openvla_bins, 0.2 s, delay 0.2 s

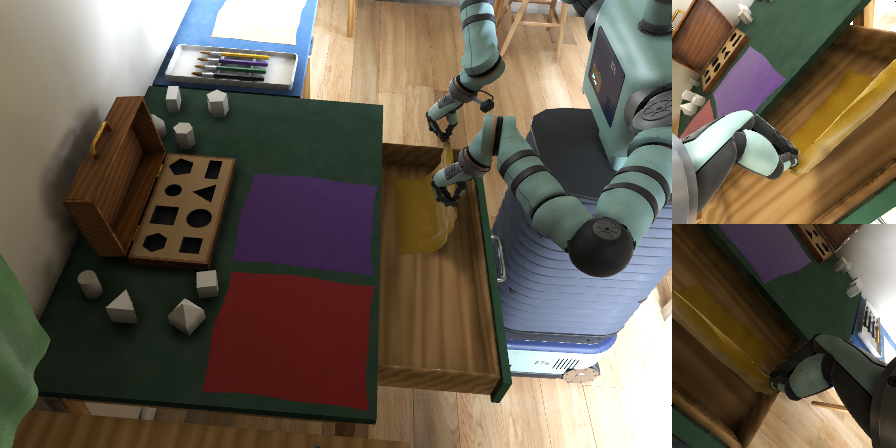R 253 -206 1334, 21 64 74, -98 9 20, 0, tips 13 32 104, 18 39 105, 3 37 104. L 242 -50 1201, 21 64 74, 98 -9 -20, 0, tips 13 -30 103, 18 -38 104, 4 -33 102. Base. Camera 1728, 5 -65 -76

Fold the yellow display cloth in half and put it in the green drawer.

133 133 134 127 130 126 0 128 128 128 128 128 128 128 128 128 134 133 133 127 130 126 0 128 128 128 128 128 128 128 128 128 128 128 128
